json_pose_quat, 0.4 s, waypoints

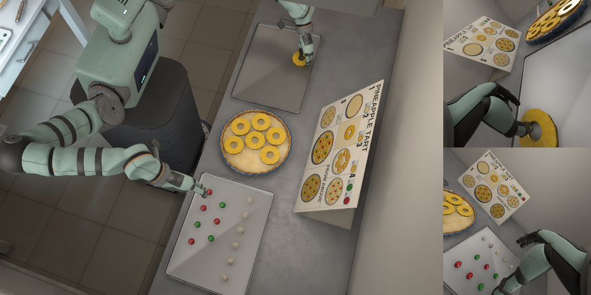R 415 -375 270, 0 0 -100, 100 0 0, 81, tips 13 -10 103, 20 89 104, 5 90 105. L 608 304 41, 0 0 -100, -63 78 0, 23, tips 13 -15 105, 13 -64 106, 6 -36 62. Base. Camera 694 -605 1293, -20 34 -92, 94 32 -9
{"right": {"position": [0.415, -0.375, 0.270], "rotation": [0.001, 0.706, 0.708, -0.001], "gripper": 0.081, "thumb": [0.013, -0.010, 0.103], "index": [0.020, 0.089, 0.104], "middle": [0.005, 0.090, 0.105]}, "left": {"position": [0.608, 0.304, 0.041], "rotation": [0.003, 0.334, -0.943, 0.000], "gripper": 0.023, "thumb": [0.013, -0.015, 0.105], "index": [0.013, -0.064, 0.106], "middle": [0.006, -0.036, 0.062]}, "base": [0.000, 0.000, 0.000]}

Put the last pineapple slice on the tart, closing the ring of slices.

{"right": {"position": [0.415, -0.376, 0.270], "middle": [0.006, 0.090, 0.105]}, "left": {"position": [0.609, 0.308, 0.037], "rotation": [0.003, 0.323, -0.946, 0.001], "thumb": [0.013, -0.014, 0.105], "index": [0.013, -0.065, 0.106]}}
